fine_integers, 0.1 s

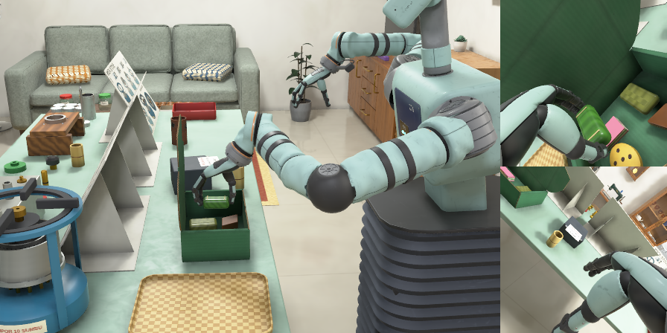R 276 -420 1003, 0 0 -100, 100 0 0, 81, tips 13 -10 103, 18 89 104, 3 90 105. L 578 41 900, 0 0 -100, -100 6 0, 57, tips 13 -6 104, 18 -75 105, 3 -76 105. Base. Camera 591 1326 1468, -7 -93 -35, -100 7 0
27560,-42040,100260,-22191,-22204,32,8060,1261,-1034,10330,1783,8898,10428,339,8962,10529,57751,4147,89951,21520,-22872,9,5739,1292,-592,10448,1766,-7537,10521,318,-7645,10530,0,0,0

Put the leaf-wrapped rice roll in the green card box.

27552,-42045,100255,-22189,-22210,28,8060,1258,-1031,10331,1785,8896,10429,337,8961,10529,58167,197,89812,22121,-22298,-47,4276,1357,-1740,10393,1726,-6627,10529,326,-7374,10518,0,2,2
